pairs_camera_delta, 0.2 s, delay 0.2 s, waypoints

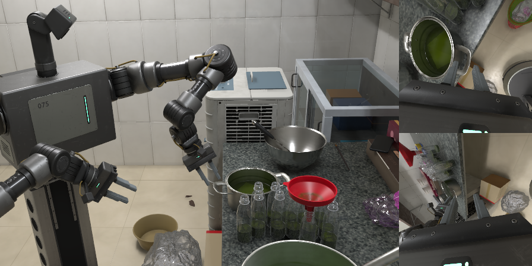R -218 186 1279, 77 43 47, -58 79 23, 38. L 46 164 1487, 49 83 28, -86 51 1, 34. Camera 1728, -3 -91 -42

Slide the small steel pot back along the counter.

R: position x=+1 y=+0 z=+0 rotation rx=+0.0 ry=+0.0 rz=+0.0 | L: position x=+15 y=+35 z=+15 rotation rx=-0.1 ry=-0.2 rz=+0.1
